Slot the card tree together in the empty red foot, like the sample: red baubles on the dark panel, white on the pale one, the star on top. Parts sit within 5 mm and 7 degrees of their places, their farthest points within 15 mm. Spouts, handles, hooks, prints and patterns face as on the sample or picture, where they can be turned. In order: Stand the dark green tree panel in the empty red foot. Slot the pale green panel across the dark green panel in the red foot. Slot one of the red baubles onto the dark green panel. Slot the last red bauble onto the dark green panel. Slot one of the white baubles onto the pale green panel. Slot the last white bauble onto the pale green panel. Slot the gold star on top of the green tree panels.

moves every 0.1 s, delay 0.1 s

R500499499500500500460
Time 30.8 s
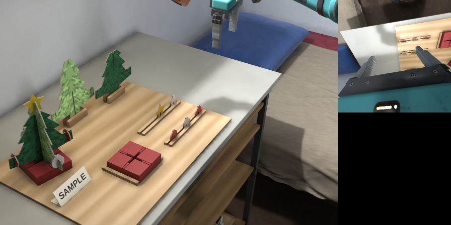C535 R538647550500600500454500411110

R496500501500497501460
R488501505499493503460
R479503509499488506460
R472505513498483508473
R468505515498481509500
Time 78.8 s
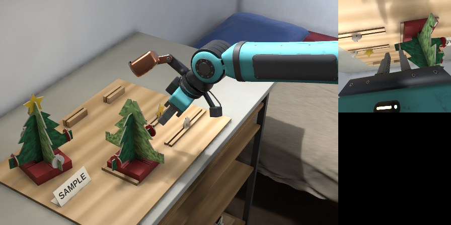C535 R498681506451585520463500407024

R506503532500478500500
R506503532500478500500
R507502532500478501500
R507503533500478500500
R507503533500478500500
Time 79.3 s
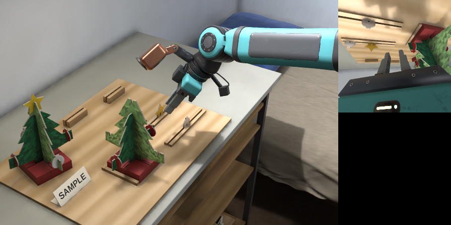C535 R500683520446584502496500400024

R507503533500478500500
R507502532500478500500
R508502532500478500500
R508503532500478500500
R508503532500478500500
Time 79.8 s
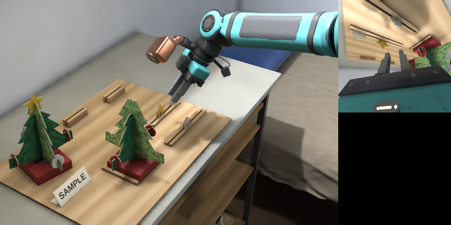C535 R503684535449584484530500404024

R508503532500478500500
R508503532500478500500
R508503533500478500500
R508503533500478500500
R509502532500478500500
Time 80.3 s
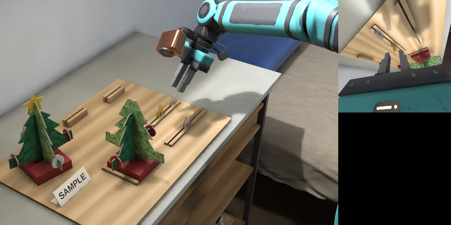C535 R507686550457584468560500420024

R509502532500478500500
R509503531500478500500
R506510527500480500500
R503516520500483500500
R500520509500489500500
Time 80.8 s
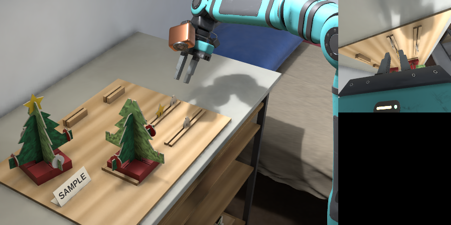C535 R510690563469584455582500443024

R498519500
R498513495
hold
hold
hold
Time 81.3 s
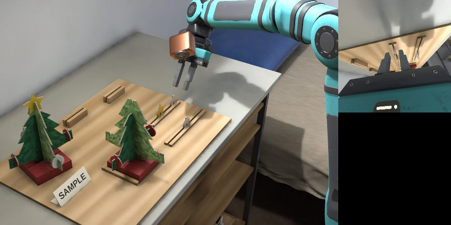C535 R509696563471584454585500447024

hold
hold
hold
R499498498500499500500
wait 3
R497506495
R493514492501501499500
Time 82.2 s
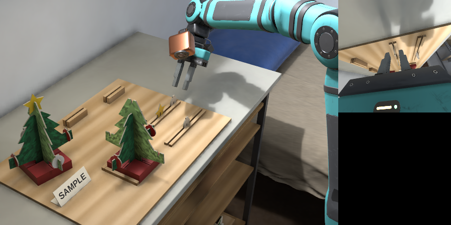C535 R509696563471584454585500447024

R491520488
R492519488
R496512491
hold
hold
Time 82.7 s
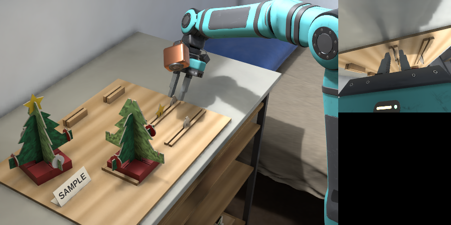C535 R506703559472584455585500447024

hold
R501499499500500500476
hold
hold
hold
hold
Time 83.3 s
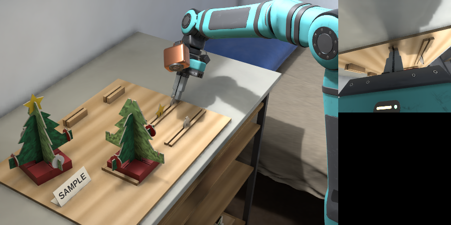C535 R506703559472584454585500447002

hold
R500487499
R500475498
R497461494
R493455488
R484460476
R476469464
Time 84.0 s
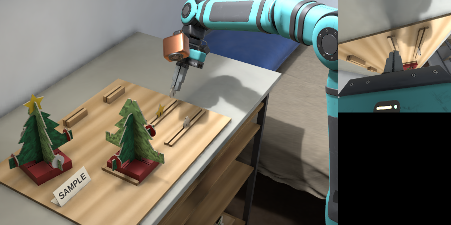C535 R504690557472585455585500447002

R469481454
R467487451
R466490450
R467490450
R466491450
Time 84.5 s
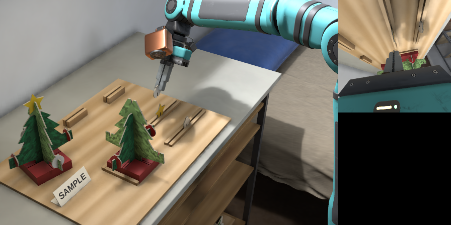C535 R490683538472585455585499447002

R467491450
R467490450
R467490450
R466490450
R467492452499499500500
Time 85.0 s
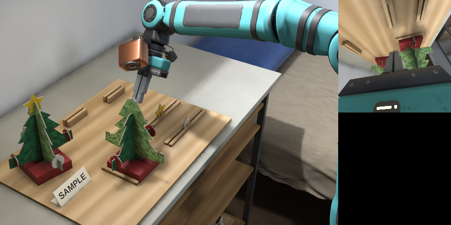C535 R476679516472585455585499447002

R471496457
R476502464
R485509476500500501500
R493514488
R498511496
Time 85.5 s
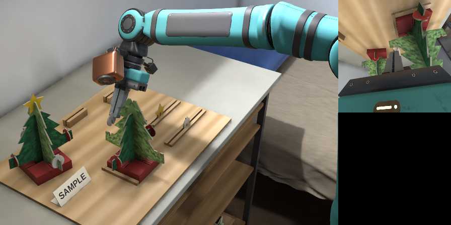C535 R464680500473585454585499447002

hold
hold
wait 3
R502499500
hold
hold
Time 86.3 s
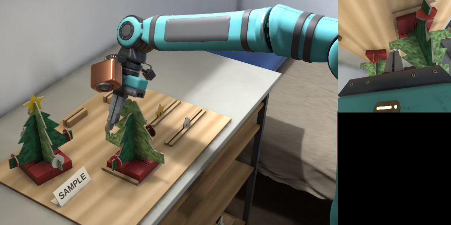C535 R464683499472584454585499447002

hold
R501504500
R501508500
R500512500499500499500
R499513500499500498500
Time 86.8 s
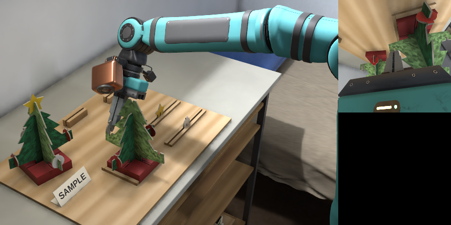C535 R464685500472584454585499447002

R499514501498500497500
R500516500498500497500
R501516499499500497500
R501515499
R501511499
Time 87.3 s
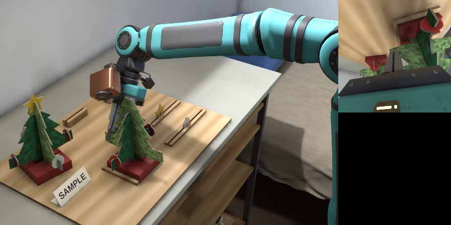C535 R464691500475584452585495447002

R501505499
R502501499501500501500
R502499498502500502500
R502497498503500502500
R502495498503500502500
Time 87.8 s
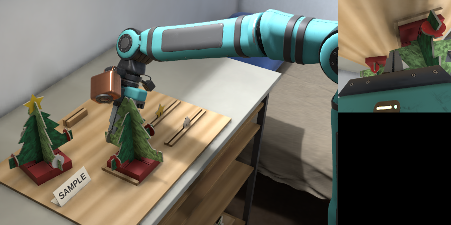C535 R464692500473584453585498447002

hold
R502497499
hold
hold
R501499499500500500522
hold
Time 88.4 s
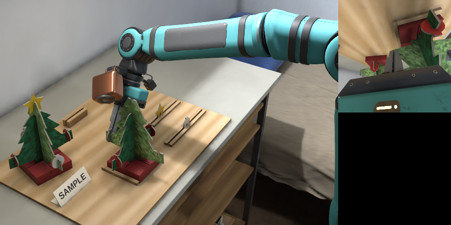C535 R464691500472585455585499447003

hold
hold
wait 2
R503489505
R508480510
R517473519
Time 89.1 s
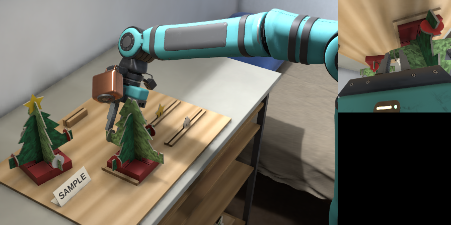C535 R465688501472585455585499447024

R526473524
R536483529
R544494530
R549503531
R550506531
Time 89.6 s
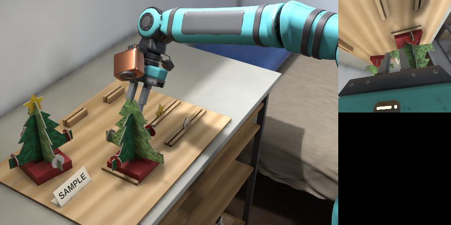C535 R478682512472584454585499447024

R550506530
R550506530501499500500
R550507530
R550507530
R550507530
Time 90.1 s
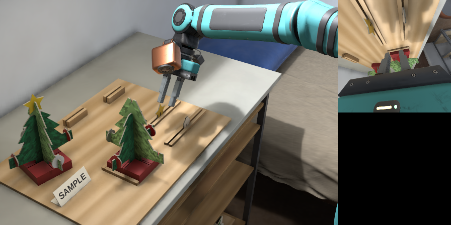C535 R502685527472584455585500447024

R548507528
R540512522
R529519514
R515523504
R505521497
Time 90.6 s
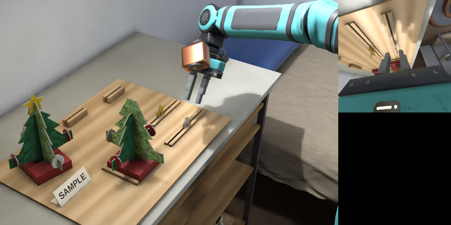C535 R518692536472584454585500447024

R499512495
R499505496
hold
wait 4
R500498498
hold
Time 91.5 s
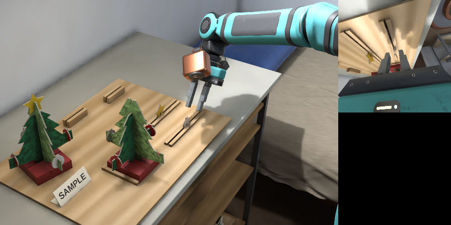C535 R518695535472585455585500447024

hold
hold
R497504496
R495510494500501500500
R493514492
R494515491
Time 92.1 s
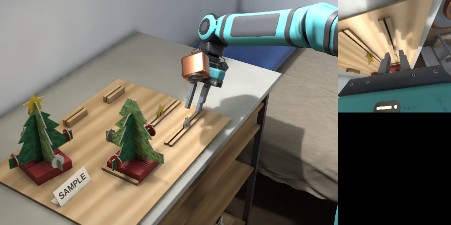C535 R517697534472585455585500447024

R495514491
R496512492
R498507495
R499503497
hold
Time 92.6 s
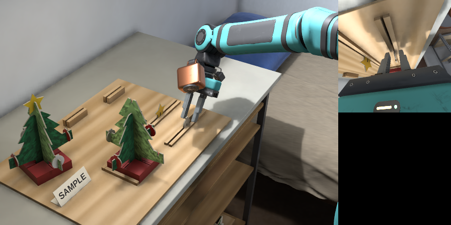C535 R515703531472585455585500447024

hold
R500498499501500500476
hold
hold
R501499499
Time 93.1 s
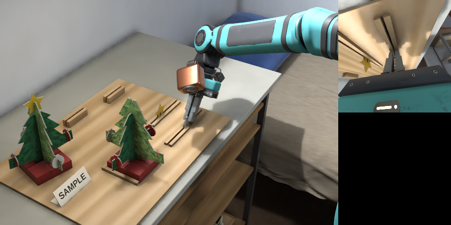C535 R515703531472585456585500447002

hold
hold
R500487499
R500474498
R498459492
R495453484
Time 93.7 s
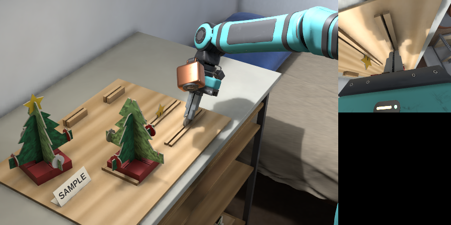C535 R515698531472585456585500447002

R489458469
R484468456
R480479445
R479484441
R479487441499501500500
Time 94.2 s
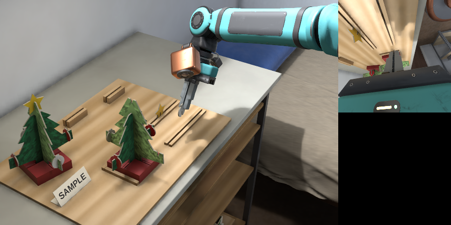C535 R509684518472585456585500447002

R479488441
R479488441
R479488442
R481492447
R484498455500500500500
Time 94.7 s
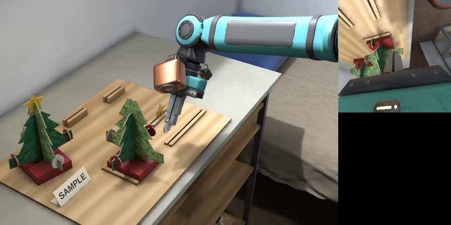C535 R499678490472585456584499446002

R490508471
R495514484
R499513495
hold
hold
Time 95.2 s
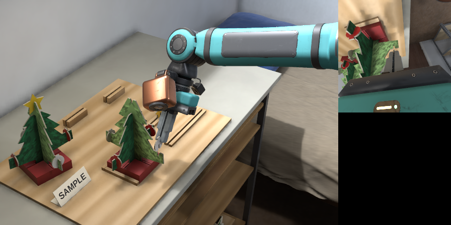C535 R495682480473585456584499446002

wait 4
R501499500
hold
hold
R501504500
R501508500
R502512500501500502500
